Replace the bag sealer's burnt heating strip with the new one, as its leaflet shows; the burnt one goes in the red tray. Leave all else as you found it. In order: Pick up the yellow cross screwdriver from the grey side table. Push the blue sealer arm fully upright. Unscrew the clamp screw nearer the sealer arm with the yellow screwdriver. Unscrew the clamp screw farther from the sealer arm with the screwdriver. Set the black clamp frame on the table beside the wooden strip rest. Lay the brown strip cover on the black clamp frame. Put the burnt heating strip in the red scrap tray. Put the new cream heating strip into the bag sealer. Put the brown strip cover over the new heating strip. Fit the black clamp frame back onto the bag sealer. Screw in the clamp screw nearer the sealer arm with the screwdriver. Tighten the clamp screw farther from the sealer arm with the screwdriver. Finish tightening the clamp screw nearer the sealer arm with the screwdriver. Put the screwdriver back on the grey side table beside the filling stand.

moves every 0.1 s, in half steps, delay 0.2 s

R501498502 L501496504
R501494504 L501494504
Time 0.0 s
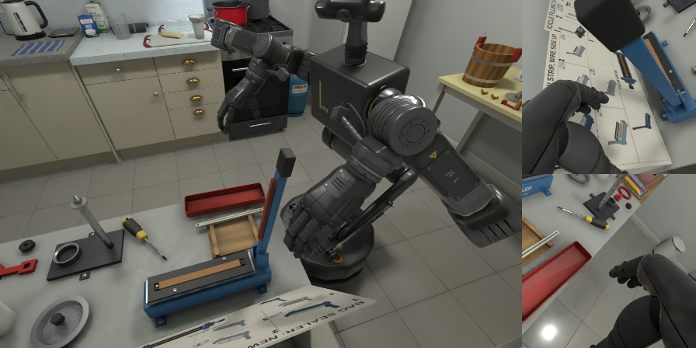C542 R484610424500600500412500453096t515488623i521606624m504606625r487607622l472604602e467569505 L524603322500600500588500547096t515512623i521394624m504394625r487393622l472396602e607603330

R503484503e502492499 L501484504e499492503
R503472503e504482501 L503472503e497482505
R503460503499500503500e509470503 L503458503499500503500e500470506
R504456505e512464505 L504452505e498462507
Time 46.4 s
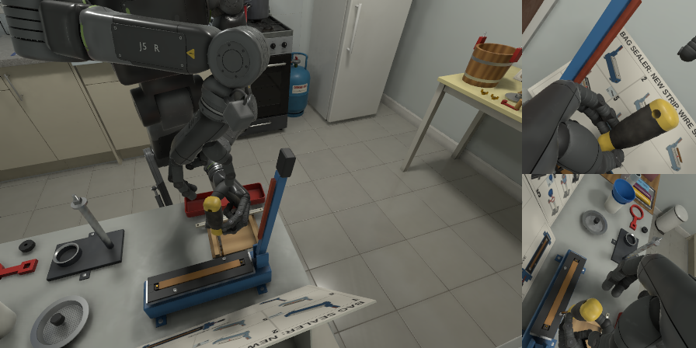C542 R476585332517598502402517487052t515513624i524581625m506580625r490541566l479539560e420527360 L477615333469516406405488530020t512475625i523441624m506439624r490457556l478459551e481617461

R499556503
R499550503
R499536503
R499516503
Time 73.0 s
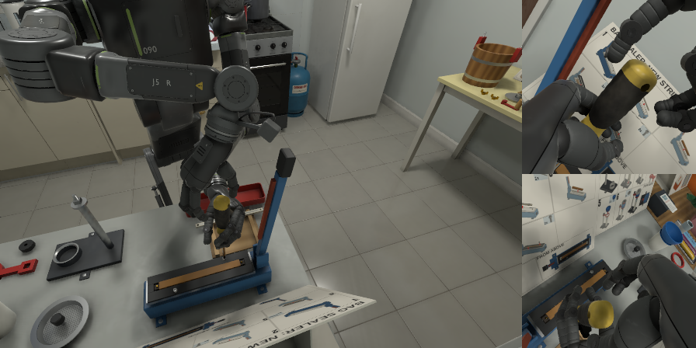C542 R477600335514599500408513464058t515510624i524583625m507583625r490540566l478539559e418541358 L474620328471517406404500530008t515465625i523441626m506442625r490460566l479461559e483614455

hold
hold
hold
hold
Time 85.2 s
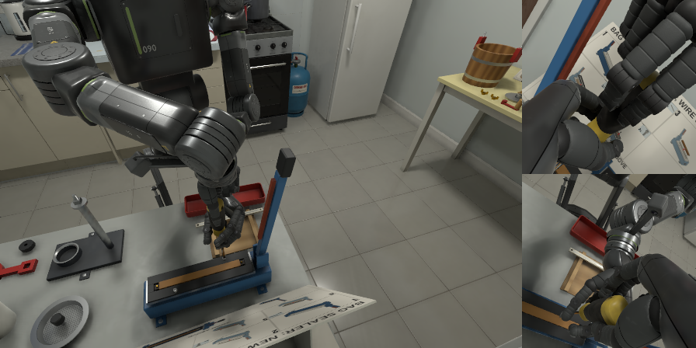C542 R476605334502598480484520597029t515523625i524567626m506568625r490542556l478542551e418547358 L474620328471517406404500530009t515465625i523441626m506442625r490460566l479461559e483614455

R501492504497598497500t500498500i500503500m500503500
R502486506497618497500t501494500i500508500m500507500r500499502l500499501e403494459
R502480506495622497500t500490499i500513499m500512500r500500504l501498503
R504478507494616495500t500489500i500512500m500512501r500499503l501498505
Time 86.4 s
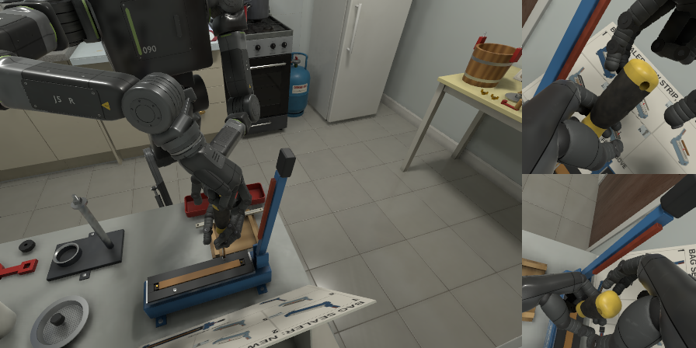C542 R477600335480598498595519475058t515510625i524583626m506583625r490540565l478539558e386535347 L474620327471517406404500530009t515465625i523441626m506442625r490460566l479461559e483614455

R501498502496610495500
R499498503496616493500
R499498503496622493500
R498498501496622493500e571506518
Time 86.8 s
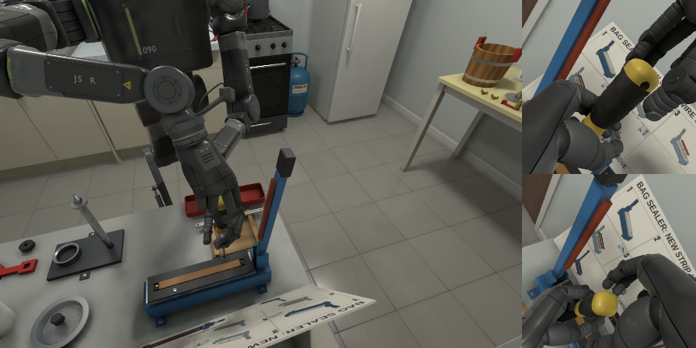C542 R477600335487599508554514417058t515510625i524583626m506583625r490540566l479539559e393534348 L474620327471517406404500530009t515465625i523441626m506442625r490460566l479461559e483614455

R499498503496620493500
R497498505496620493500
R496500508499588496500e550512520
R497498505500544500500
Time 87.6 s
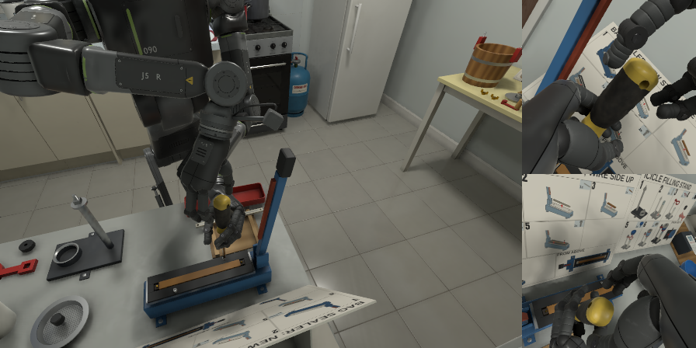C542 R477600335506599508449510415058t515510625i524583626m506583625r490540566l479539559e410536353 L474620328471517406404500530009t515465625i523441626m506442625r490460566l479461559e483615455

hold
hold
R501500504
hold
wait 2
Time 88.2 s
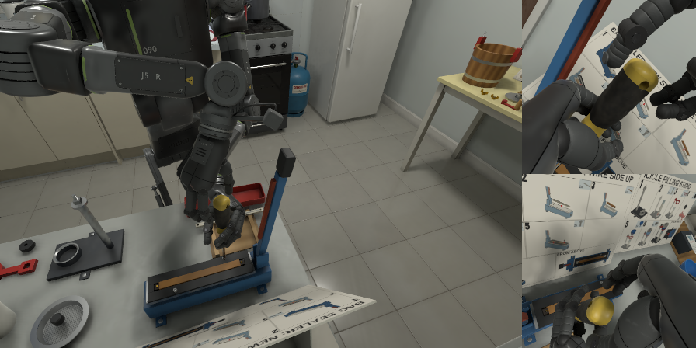C542 R477600335506599509449511415058t515510625i524583626m506583625r490540566l479539559e410536353 L474620328471517406404500530009t515465625i523441626m506442625r490460566l479461559e483615455

R507504502499502504500t500504500i500496500m500496500
R515510502501506508500t500505500i500495500m500495500
R513514502501504508500
R504516501t500504500i500495500m500495500
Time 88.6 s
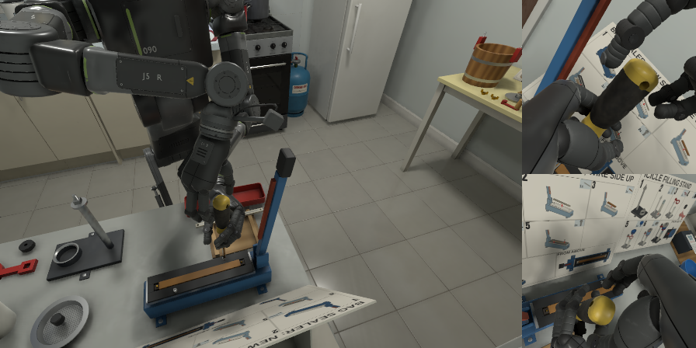C542 R479601335504600509447509416052t515513625i524580626m506580625r490540566l479539559e413537355 L474620327471517406404500530009t515465625i523441626m506442625r490460566l479461559e483615455

R498514501t500504500i500495500m500495500
R496512501500498500500t500504500i500494500m500495500
R498506501t500504500i500494500m500496500
R499504503500498500500t500504500i500494500m500496500
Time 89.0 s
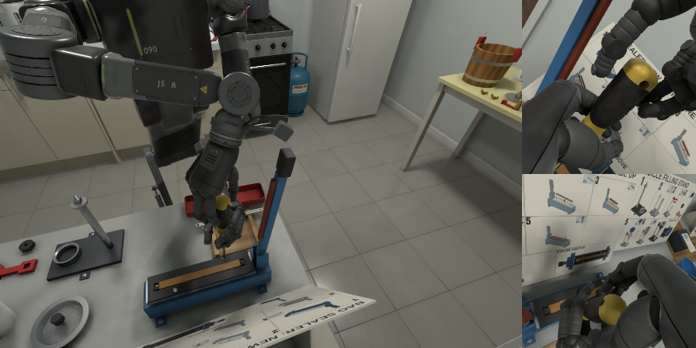C542 R479604335502600509446508416043t515517625i524575626m506575625r490540566l479539559e415539355 L474620328471517406404500530009t515465625i523441626m506442625r490460566l479461559e483615455

R501500502500498500500t500505500i500494500m500496500
R499498503502490499500t500505500i500494500m500496501
R493498498506450498500t500505500i499500500m500496501 Lr500500501
R487498493510408497500t499505500m500495500
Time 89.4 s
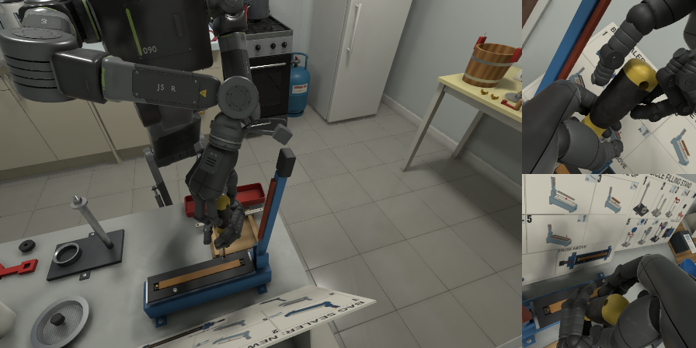C542 R479605335501600509449509414031t516523625i524568626m506570625r490540566l479539559e414539355 L474620328471518406404500529009t515465625i523441626m506442625r490460565l479461559e483615455

R485500492509382495500t500502499i499497499m500499499e403486464
R487500493509374495500t500507498i500493499m500497498r500500499l500500499e402490470
R493500498506374498500t500513497i500491498m500494498r500500497l500500497e414496479
R499500503504376501500t501516496i499492498m500493498
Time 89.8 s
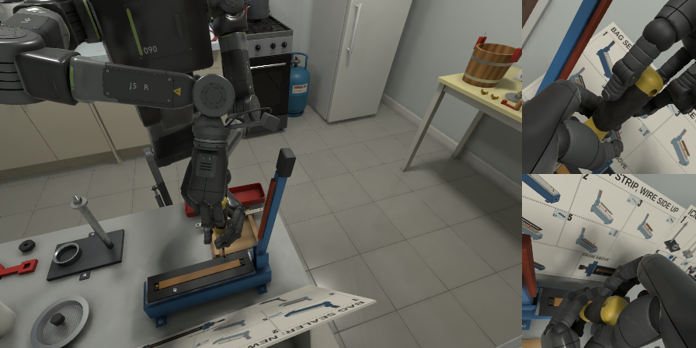C542 R477605334496599514508514401029t516523625i523567626m506568625r490540566l479539559e397537349 L474620328471517406404500530009t515465625i523441626m506442625r490460566l479461559e483614455

R502500506503386501500r500500497l501500497e454500494
R504500505501394502500r500500497l501501498
R501500504501398502500l501501498e482508495
R501500504503402501500i499492498r500500497l500500498
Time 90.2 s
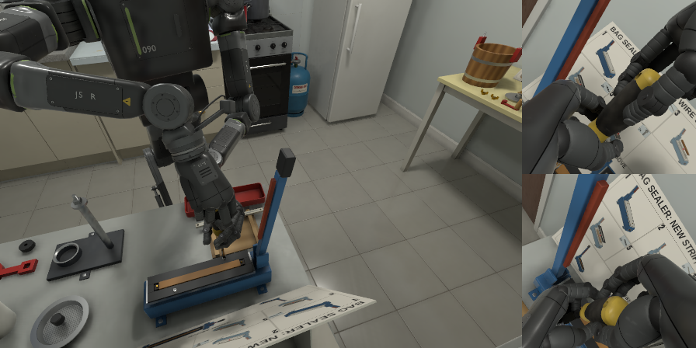C542 R476605334485598508577517439027t516525624i524566625m506567625r490540563l479539556e387537347 L474621327471517406404500530009t515465625i523441626m506442625r490460566l479461559e483614455

R499500503503404501500l500500498
R499500504501404502500r500501497l500500498
R500500506501402502500e531522505
R500500506501396504500r500501498l500501498
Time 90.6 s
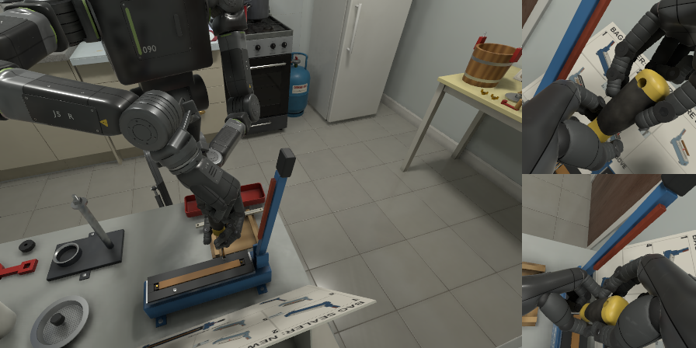C542 R476605334482598497598518501027t516525624i524566625m506567625r490540560l479540553e387542347 L474620327471517406404500530009t515465625i523441626m506442625r490460566l479461559e483614455

R500500506501388504500
R499500504501382504500r500501498e582514520
R497500505501376504500
R497498503501374504500
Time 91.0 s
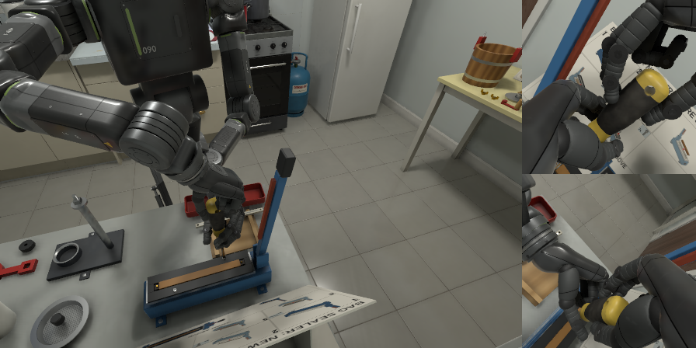C542 R476605334487598485572520566027t516525624i524566625m506567625r490541557l478541551e398546349 L474620327471518406404500530009t515465625i523441626m506442625r490460566l479461559e483614455

R497500505502376506500r500502499l500501500
R497498503499394504500
R497498505499436504500
R496498501499476503500
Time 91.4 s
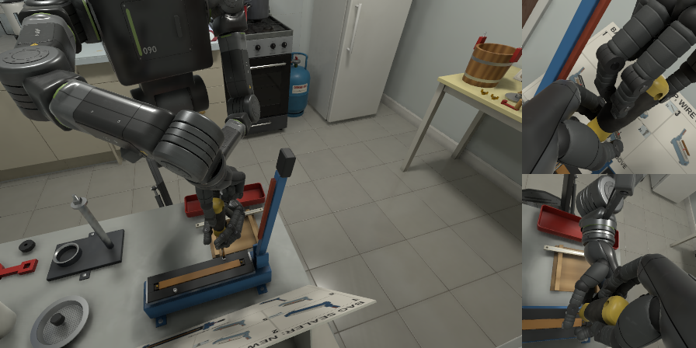C542 R477605334501598481498519598027t516525624i524566625m506567625r490543556l478542551e417546357 L474620327471517406404500529009t515465625i523441626m506442625r490460566l479461559e483615455

hold
hold
R499496503498496501500 Lt500501500i500499500m500499500
R499494503498490501500 L501496504t500506500i500494500m500493500
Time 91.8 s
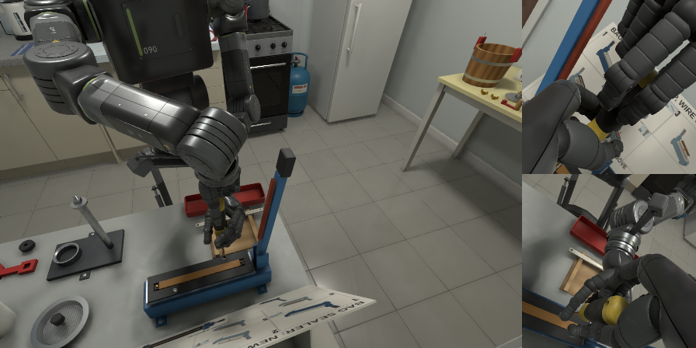C542 R476605334503598481480519596027t516525624i524566625m506567625r490543556l478542551e419546358 L474620328471517406404500530009t515465625i523441626m506442625r490460566l479461559e483615455

R501492502500486500500 L502494506t500510500i500490500m500489500
R500488500500484500500 L503492510
R498490501502486499500 L505490515502500499500
R496492499502490499500 L509486520504500499500
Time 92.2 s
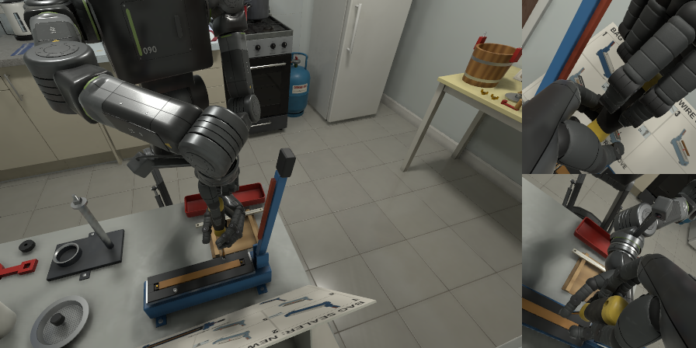C542 R476605334505598481473519594026t516525624i524565625m506567625r490543556l478542551e420545359 L474620328471517406404500530023t515472625i523434625m506434625r490460566l479461559e483615456

R497496499502494499500 L509484522
R497496499 L509484522502500499500
L506488519502500499500
R498496501502500499500 L504490513
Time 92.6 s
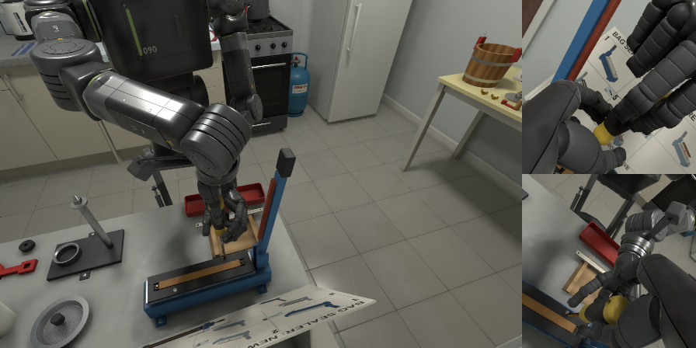C542 R476604333506598483467518593026t516525624i524565625m506567625r490543556l478542551e422545360 L476618332471519406404499529029t515475625i523431626m506431625r490460566l479461559e486616459

L500494506502502499500
hold
hold
hold
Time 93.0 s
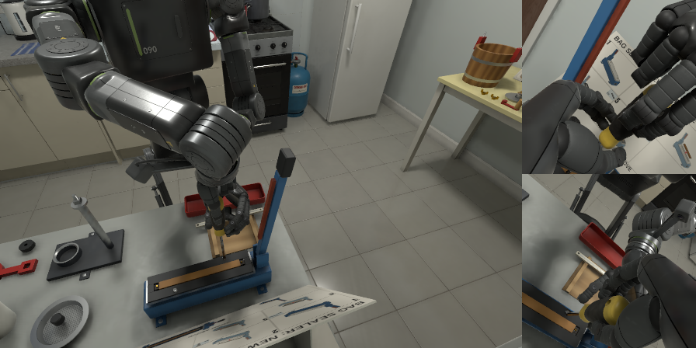C542 R476603333506598484467517593026t516525624i524565625m506567625r490543556l478542551e422545360 L476617334470521407405499530029t515475625i524431626m506431625r490460566l479461559e488616460

hold
hold
R496496501
L501498502
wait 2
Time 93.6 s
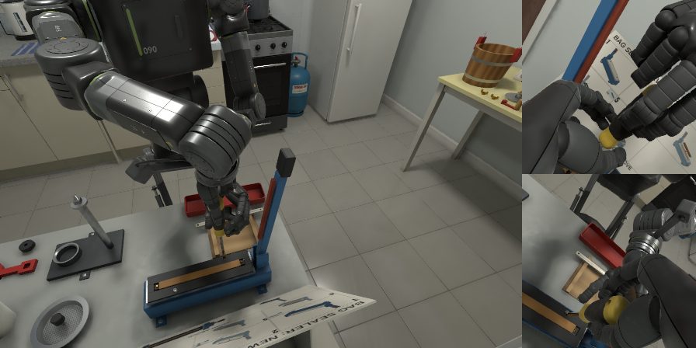C542 R476603332506598484467517593026t516525624i524565625m506567625r490543556l478542551e422545360 L476617334470521407405499530029t515475625i523431626m506431625r490460566l479461559e488616460

hold
Lt500492500i500506500m500505500
hold
Li500506500m500506500
Lt500497499i500503499m500501499
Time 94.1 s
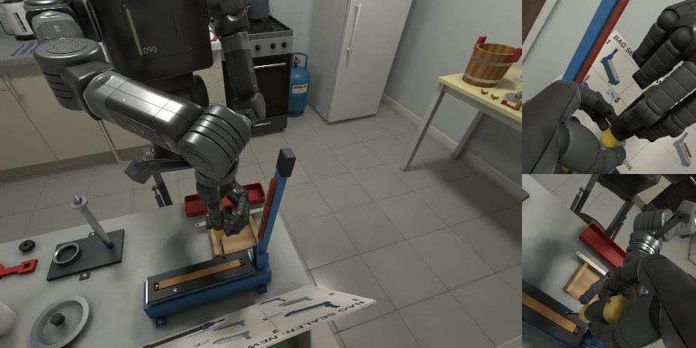C542 R476603332506598484467517593026t516525624i524566625m506567625r490543556l478542551e422545360 L477617334470521407405499530023t515471625i524434626m506434626r490460566l479461559e488616460

Lt501490497i499505498m500504498r500500499
Lt501483494i499508497m499506497r500500497l501500497
Lt502480494i499510497m499508497
Lr500500497
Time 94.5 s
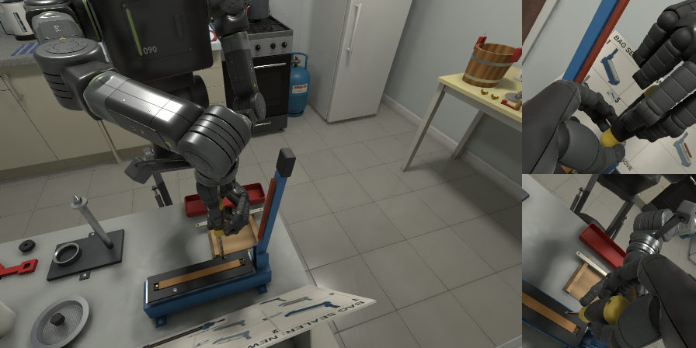C542 R476603333506598484467517593026t516526624i524566625m506567625r490543556l478542551e422545360 L477617334470521407405499530020t515469624i524434625m506435625r490460565l479461558e488616460

Lt502482494m500508497r500500497l501500498
Lr500500497l500500498
Lr500500497l500500498
Lr500500497l500500498
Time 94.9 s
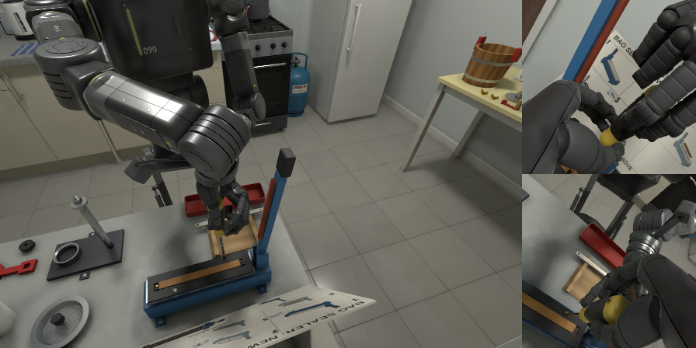C542 R476603333506598484467517593026t516526624i524566625m506567625r490543556l478542551e422545360 L477617333470521407405499530020t515469624i524434625m506435625r490460561l479461555e488616460

hold
Rt500507499i499496499m500497499 Lr500499498l500499498
R499498504t499500500i500499500m500499500
Rt500499500i500501500m500501500
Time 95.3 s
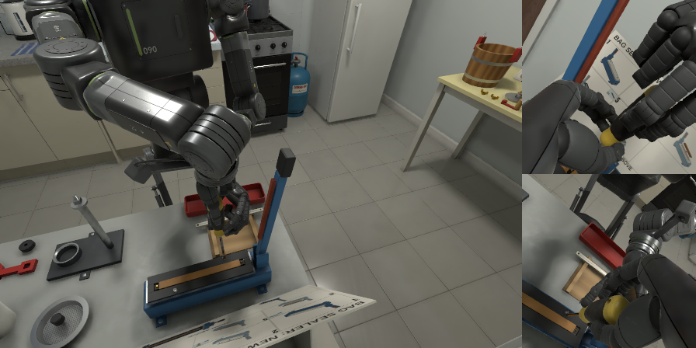C542 R476603333506598484467517593026t516525624i524566626m506567625r490543556l478542551e422545360 L477617333470521407405499530020t515469624i524434625m506435625r491460559l479460553e488616460

R499498503t500499500i500502500m500502500 Lt501483495i498511497r499499498l500499499
R498494501t500498500i500502500m500503500 L499496503497500499500
R499486503t500497500i500503500m500503500
R501476504500526500500t499492500i500511500m500508500r500498504l501498502e487484492 L499496503500500500500r500498499l500499499
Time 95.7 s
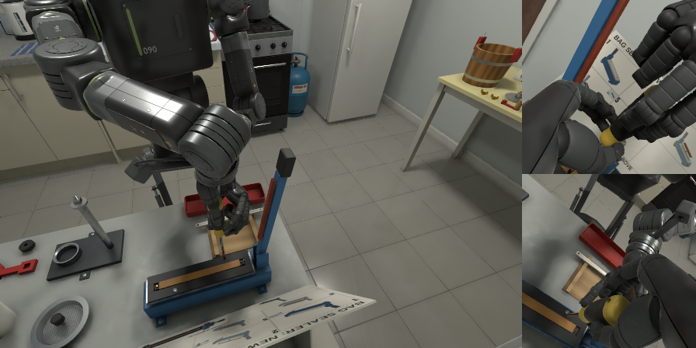C542 R476603333506598484467517593031t517523624i524568626m506570626r490543556l478542551e422545360 L476617334470521407405500530019t514469624i524435625m506435625r490459557l478459552e488616460

R503470503498570501500t499491500i499514499m500510500l500499503e454482473 L499490503
R492470494498608501500t499493500i500510499r500498507l501498505e418486453 L490486495500502500500
R474474483500622500500i500503500r500500504l500499504e386496446 L473488481500508500500
R456480468501624497500i500499500r500500504e369492449 L456490468500514500500t504482494i499509497
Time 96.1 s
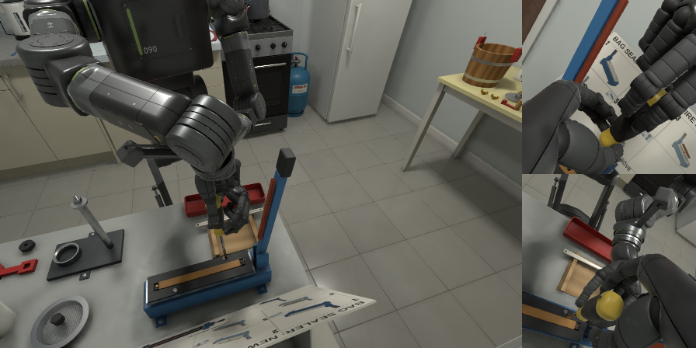C542 R476599332498598481506519598051t516515624i524582625m506579626r490541560l478540554e414542355 L476616333470521407405499530019t513469624i524435625m506435625r490457556l478458551e488615460

R445494459501626497500l500500502 L448498460500518500500e494490460
R440498456501624497500r500500502 L442498457500520500500e491480457
R440496456499624498500l500500502 L442494457500520500500e501468449
R441502458499622498500r500499501 L445502459501520502500e515466443
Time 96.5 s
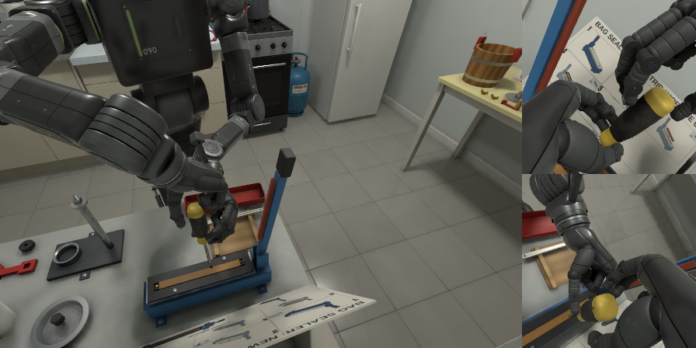C542 R466596324486598489578518559052t515513624i524581625m506581626r490541564l478540558e387540347 L466614325460521411409500541019t514469624i524435625m506435625r490457556l478458551e486612453

R441500460500622500500r500499501e404484501 L448500460500520500500e521460439
R449498464500618500500l501500501e425480507 L453498464500518500500e517458442
R459498471499612498500r500500501e450476507 L462498472502514499500e510464453
R471498480499608498500e473470507 L475498481502510499500e508472464
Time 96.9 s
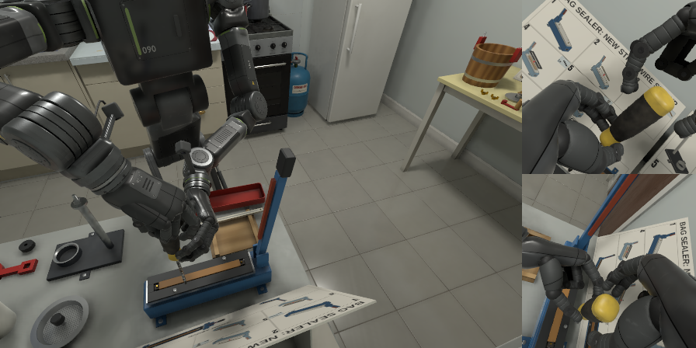C542 R454597316482598503597518482052t515513624i524580625m506581626r490540565l478539559e368536346 L455615317448520417415499553019t514469624i524435625m506435625r490457556l478458551e489605442

R484496490500606500500e496480501 L487498492e504484480
R495496497500606500500e514498498 L496498499500502500500
R501496502500610500500
R501498502500616500500 L501496504
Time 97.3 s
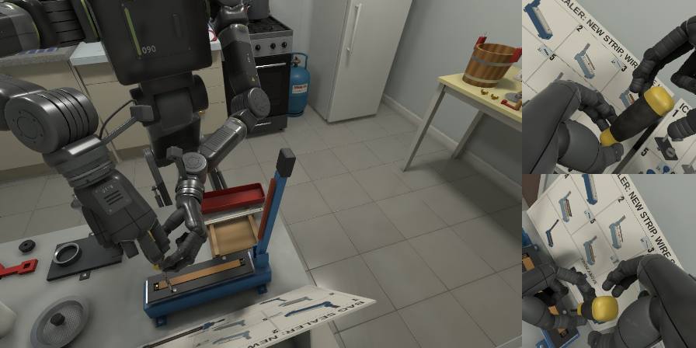C542 R450597313489598514560518422052t515513624i524580625m506581626r490541566l479540560e365532347 L451616314445521419417499556019t514469624i524435625m506435625r490457556l478458551e490602437

R499500503501622502500e566492496
R497498503501626502500
R497496505499624503500
R498498507501626502500e583496505
